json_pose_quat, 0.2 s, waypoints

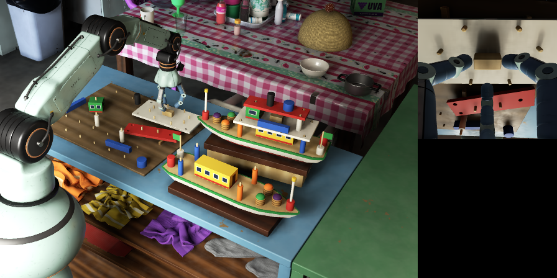R 648 24 76, -1 0 -100, -43 -90 1, 44, tips 0 -30 146, 26 15 146, -26 15 146. Base. Camera -726 -1010 1124, 70 43 -57, 54 -84 3
{"arm": {"position": [0.648, 0.024, 0.076], "rotation": [0.002, 0.976, -0.218, -0.005], "gripper": 0.044, "thumb": [0.000, -0.030, 0.146], "index": [0.026, 0.015, 0.146], "middle": [-0.026, 0.015, 0.146]}, "base": [0.000, 0.000, 0.000]}

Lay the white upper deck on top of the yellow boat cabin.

{"arm": {"position": [0.650, 0.025, 0.074], "rotation": [0.001, 0.976, -0.219, -0.003], "thumb": [0.000, -0.031, 0.146]}}
